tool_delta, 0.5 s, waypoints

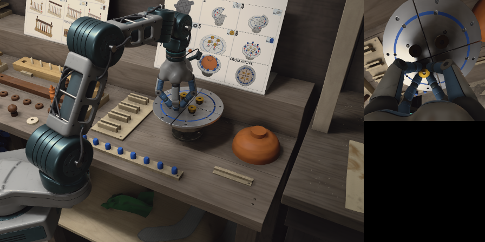R -17 655 977, 0 100 0, -2 0 -100, 20, tips 0 -20 157, 20 0 157, 0 19 157, -20 0 157. Base. Camera 786, 0 60 80, 100 0 0

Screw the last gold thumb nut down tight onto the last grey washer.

R500501499500500439507t500497500i504500500m500504500r497500500 B500500500
